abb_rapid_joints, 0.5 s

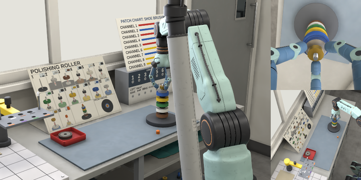R joints 27 24 72 5 74 -19, 490 -244 983, -1 0 -100, 99 -16 -1, 34, tips 0 -25 146, 22 12 146, -22 13 146. Torso joints 163. Base. Camera -673 877 1457, 74 -61 -29, -64 -77 0
MoveAbsJ [27.1,24.2,72.5,5.1,74.0,-18.9], vmax, fine, tool0;
g_MoveTo 34.1;
Set_thumb [0.0,-25.1,146.0];
Set_index [21.6,12.4,146.4];
Set_middle [-21.7,12.6,146.4];
Set_torso [163.2];
Set_base [0.0,0.0,0.0];

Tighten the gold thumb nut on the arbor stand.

MoveAbsJ [27.1,24.2,72.4,5.0,74.2,-84.9], vmax, fine, tool0;
g_MoveTo 34.3;
Set_thumb [0.0,-24.6,146.0];
Set_index [20.9,11.9,146.3];
Set_middle [-21.8,12.6,146.4];
Set_base [0.1,-0.1,0.0];
